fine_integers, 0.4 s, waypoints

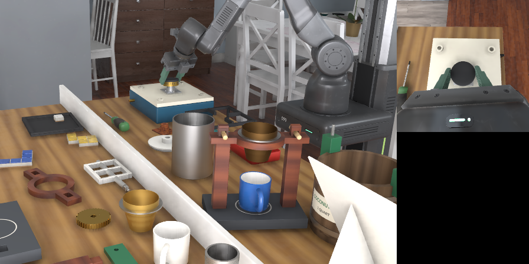R 444 -381 894, 5 -55 -83, -99 -10 0, 57. Base. Camera 1314 1323 1403, -47 -81 -34, -87 49 4
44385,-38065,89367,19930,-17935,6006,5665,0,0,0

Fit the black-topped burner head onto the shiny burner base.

44343,-37887,88874,19343,-17536,6723,4672,2,2,0
